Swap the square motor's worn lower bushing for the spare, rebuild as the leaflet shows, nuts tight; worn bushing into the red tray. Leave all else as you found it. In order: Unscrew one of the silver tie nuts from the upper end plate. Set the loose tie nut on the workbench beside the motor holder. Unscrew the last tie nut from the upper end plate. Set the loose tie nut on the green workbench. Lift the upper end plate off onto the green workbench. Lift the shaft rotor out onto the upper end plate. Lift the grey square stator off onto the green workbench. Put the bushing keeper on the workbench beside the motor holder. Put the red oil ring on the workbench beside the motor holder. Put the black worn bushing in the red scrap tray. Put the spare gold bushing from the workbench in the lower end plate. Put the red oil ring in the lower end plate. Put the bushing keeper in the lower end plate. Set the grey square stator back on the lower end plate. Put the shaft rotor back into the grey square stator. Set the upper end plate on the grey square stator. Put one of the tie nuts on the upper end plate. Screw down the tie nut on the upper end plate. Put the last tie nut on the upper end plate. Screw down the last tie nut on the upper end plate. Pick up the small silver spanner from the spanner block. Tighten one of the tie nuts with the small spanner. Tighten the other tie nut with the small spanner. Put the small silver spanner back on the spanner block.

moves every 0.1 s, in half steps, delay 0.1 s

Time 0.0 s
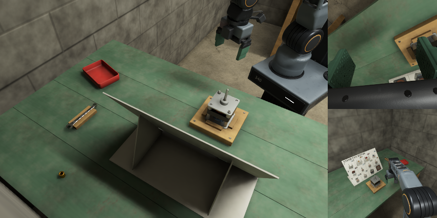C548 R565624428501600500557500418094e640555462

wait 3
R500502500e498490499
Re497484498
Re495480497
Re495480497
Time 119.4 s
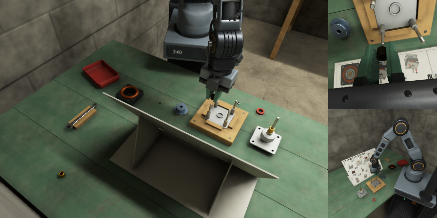C548 R542637381501600500583500444015e539518430

R364518511
R365516523
R370516532
R371518544
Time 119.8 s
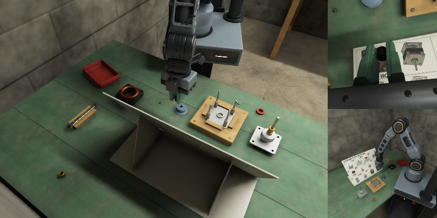C548 R513640383501600500583499444015e526520429

R374518554
R380516565
R387516573
R393518582
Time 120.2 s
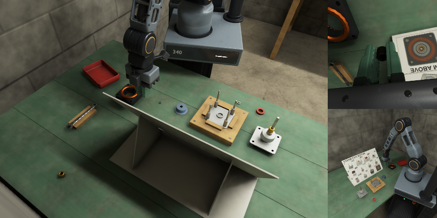C548 R486644395501600500583499444015e511522432

R399518589
R406516599
R414516605
R425516609
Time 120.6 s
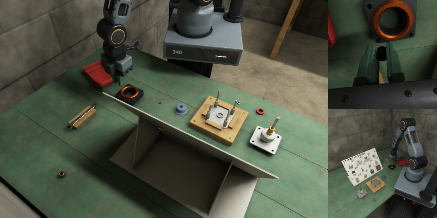C548 R464647414501600499583499444015e498524440

R436516610502498501500
R447514607
R456512599
R468510577
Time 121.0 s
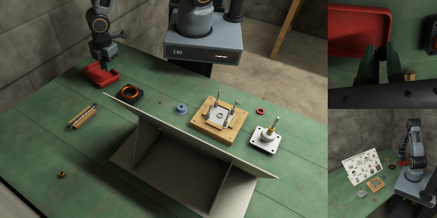C548 R450650437501600499583499445015e488526452

R480508551
R490504525
hold
R500502500
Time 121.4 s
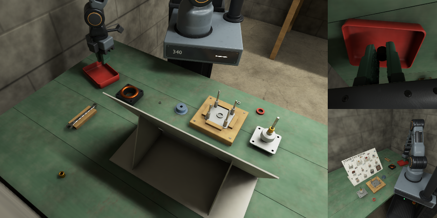C548 R445652449501600500583499445015e485528458

hold
R500500500
hold
R494506491
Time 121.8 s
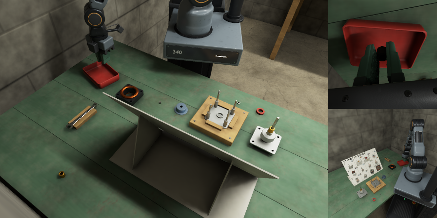C548 R445652449500600500583500445015e485528458

R479518475
R473534468
R481546476
R491548490
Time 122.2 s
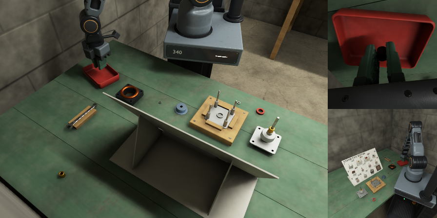C548 R441657444501600500583500445015e481532455

R497540497
R500528500
R500516500
R500508500
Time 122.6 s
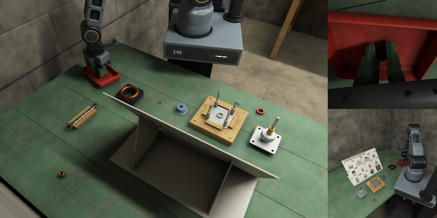C548 R440665443501600500583500445015e476539453

hold
hold
R500500500500500500510
hold
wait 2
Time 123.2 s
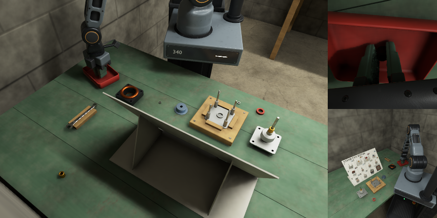C548 R440666443500600500583500445016e475539453

hold
hold
R500496500500500500540
R500476500500500500540
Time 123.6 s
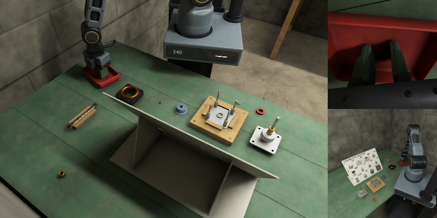C548 R440666443500600500583500445029e475539453

R500456494500500500536
R499462459
R498480420500498500500
R496490398500496500500
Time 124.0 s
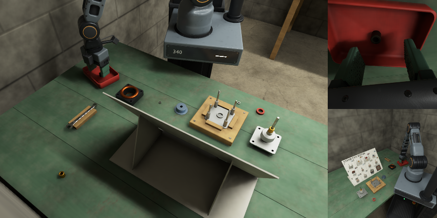C548 R440659437500600500583500445065e479535452

R498492391500496500500
R498492389500496500500
R497494387500496500500
R497494387498496501500
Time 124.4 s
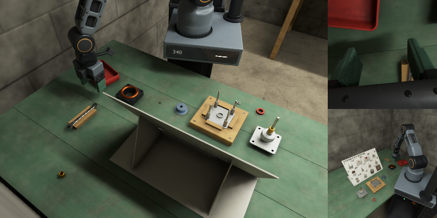C548 R439657413500600501585500447070e482538440

R496494389498496501500
R495492388498496501500
R496492389500496500500
R498492389500496500500
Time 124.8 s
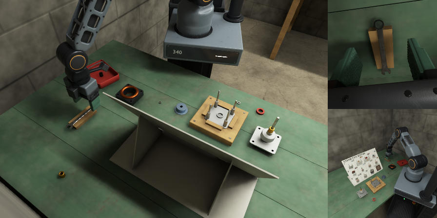C548 R439655389500600500587500450070e485545428

R498494389498496501500
R496494389498496501500
R496494391498496501500
R496494400500496500500
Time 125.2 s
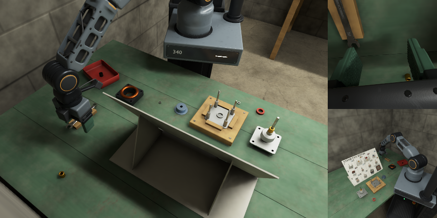C548 R438654364500600501588500453070e487557418

R497494410500496500500
R496496429
R497498449
R497498474
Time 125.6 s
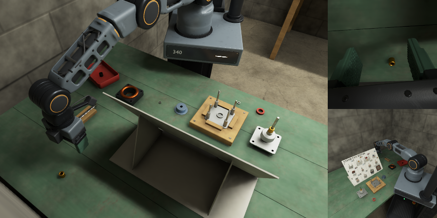C548 R437653346500600501589500455070e488577410

R498500492
hold
hold
R500472500498500501462
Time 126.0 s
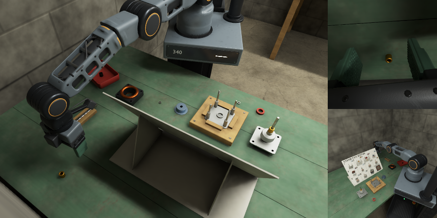C548 R437653344500600501589500455070e489586409

R500440500
R498412499498500501500
R496404493497502503500
R491408480487506507500
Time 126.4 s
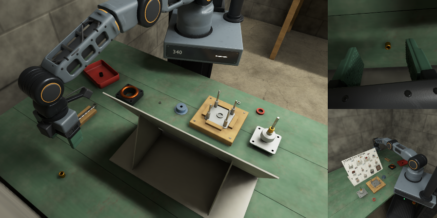C548 R437639344499600499589500454061e489576409

R485424467478508512500
R479446460473510515500
R479460458474512517500
R479472458472512518500
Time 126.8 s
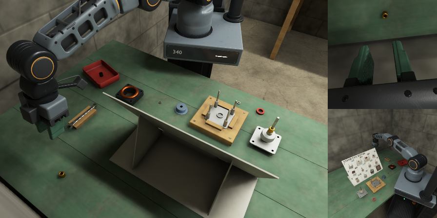C548 R433624337489598483586501448032e491565411

R479484458472512518500
R482514463475510515500
R486544471481508513500
R491580482489506507500
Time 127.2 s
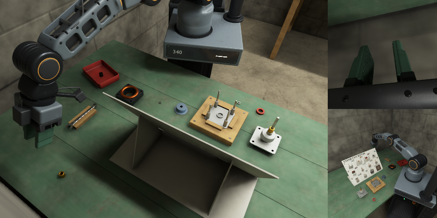C548 R429624328475591466581500441032e492561411

R496604493495502503500
R500616500
R501612502
R500604500
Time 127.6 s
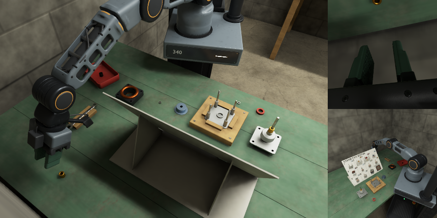C548 R428646327472589464580500440032e491572409

R500592500
R500566500500500500500
R502544501
R500524500
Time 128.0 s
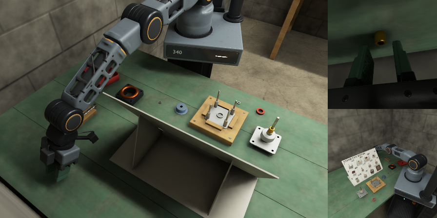C548 R428663327473589464580500440032e490588408

R500514500500500500468
hold
hold
hold
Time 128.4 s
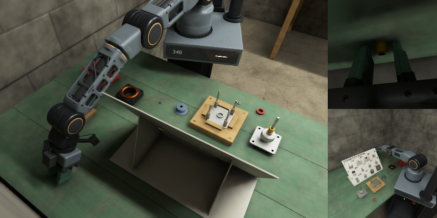C548 R428666327473589464580500440029e490593408

hold
hold
hold
hold
R500474500
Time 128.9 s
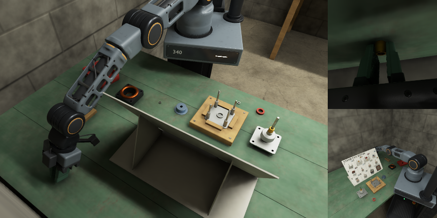C548 R428666327473589464580500440015e490593408

R500442500
R500414500
R500400500
R500392500
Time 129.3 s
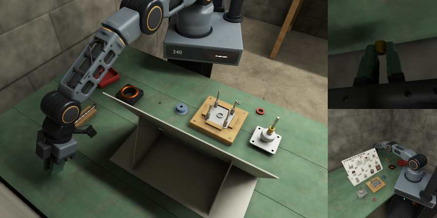C548 R428652327472589464580500440015e490581408

R501388502
R503390503
R503398505
R510428522
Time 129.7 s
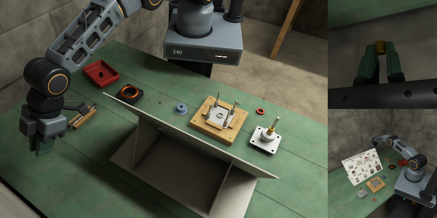C548 R429628327472589464580500440015e492564410

R515464542
R522510558
R526552566
R525580562
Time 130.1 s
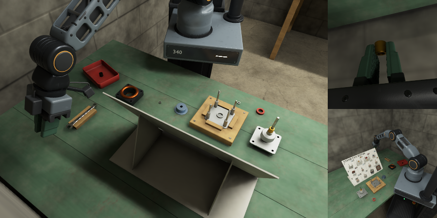C548 R433624337472589464580500440015e495548416

R523594554
R516602537
R509606520
R503604510
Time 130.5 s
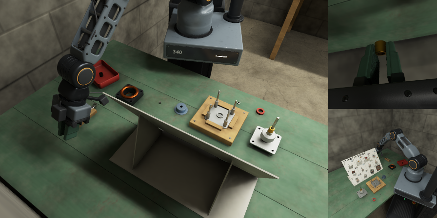C548 R437645347472589464580500440015e494547417

R501594504
R500568500
R500546500
R500524500
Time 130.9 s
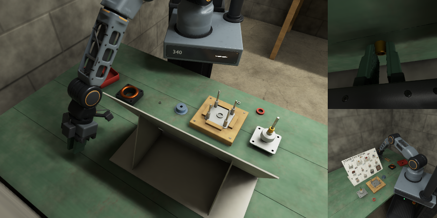C548 R437663348473589464580500440015e490559413

hold
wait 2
R500500500
R500504500
R500506500
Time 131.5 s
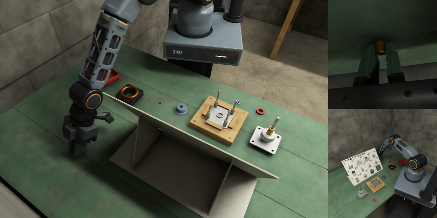C548 R437665348472589464580500440015e490562413

R500506500
R500504500
R500500500
hold
hold
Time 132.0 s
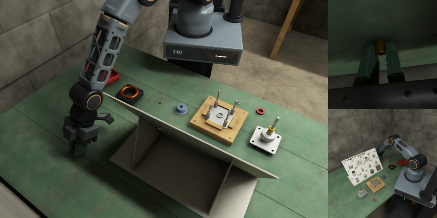C548 R437666348472589464580500440015e490562413

hold
hold
hold
R500500500500500500516
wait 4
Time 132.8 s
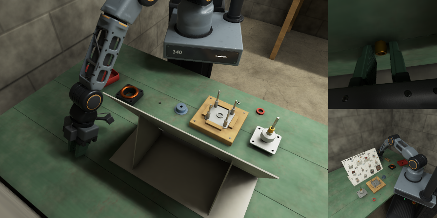C548 R437666348472589464580500440027e490562413

hold
R500500500500500500540
R500484500
R500462500
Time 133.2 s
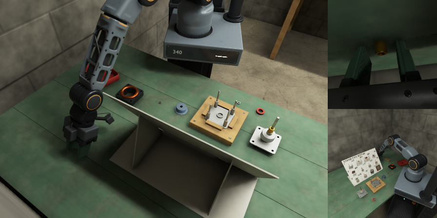C548 R437666348473589464580500440044e490562413

R506456507505498497500
R510466516515498488500
R514478521525496483500
R517484525526496481500
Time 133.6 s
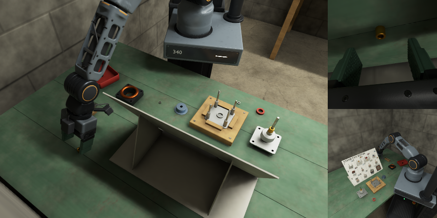C548 R438657350478593471580500441071e491556414

R519486526528496480500
R518484528528496480500
R517486526526496483500
R515488525525496483500
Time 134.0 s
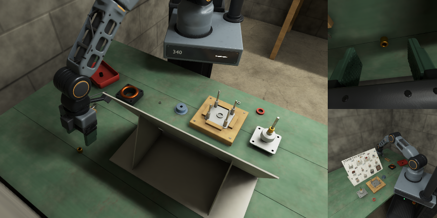C548 R442654356493599490582500443071e491556415

R510492516517498487500
R504496507
hold
hold
